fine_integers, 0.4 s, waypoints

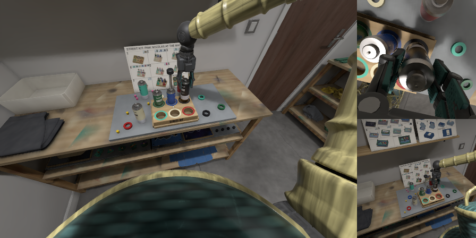R 706 -62 998, 1 -1 -100, 18 -98 1, 50. Camera 127 -3 1377, 65 -2 -76, -4 -100 0
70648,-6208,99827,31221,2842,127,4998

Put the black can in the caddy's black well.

70463,-6011,99362,31257,2850,100,4029
